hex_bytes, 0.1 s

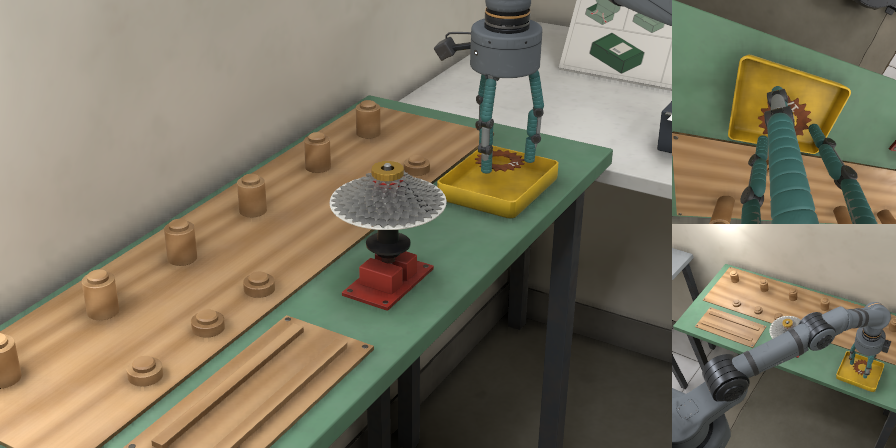R 225 723 1525, -1 100 0, 44 0 -90, 72. Base. Camera 775, -1 48 88, 100 3 0

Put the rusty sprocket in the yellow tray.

800800800800800800792800800800
